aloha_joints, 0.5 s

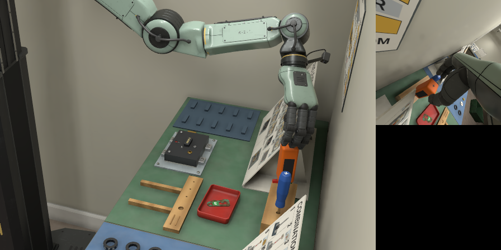R joints 4 47 56 -41 -94 62, 767 -179 256, -12 -10 -99, 26 -96 6, 66, tips 19 13 149, 27 99 150, 5 99 150, -17 99 146. Torso joints 817. Base. Camera 631 -1249 899, -10 85 -52, 99 14 4
[0.065, 0.826, 0.982, -0.713, -1.646, 1.085, 0.58, 0.019, 0.013, 0.149, 0.027, 0.099, 0.150, 0.005, 0.099, 0.150, -0.017, 0.099, 0.146, 0.817, 0.000, 0.000, 0.000]

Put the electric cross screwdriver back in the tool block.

[0.040, 0.559, 1.454, -0.754, -1.615, 0.919, 0.61, 0.019, 0.011, 0.149, 0.027, 0.100, 0.150, 0.005, 0.100, 0.150, -0.017, 0.101, 0.146, 0.817, 0.000, 0.000, 0.000]
